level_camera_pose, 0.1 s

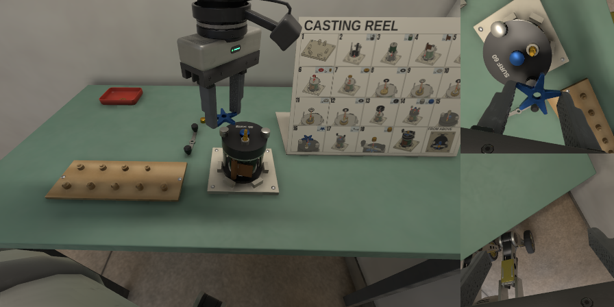R 465 128 121, 0 100 0, 93 0 -37, 110. L -11 189 285, -1 100 0, -69 0 -73, 47. Base. Head 22 45. Camera 1204, 0 71 70, 100 0 0
R616532280500600500593500463110 L497547321499600500431500427047 B500500500 E500500

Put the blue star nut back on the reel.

L505547318500600500452500413037
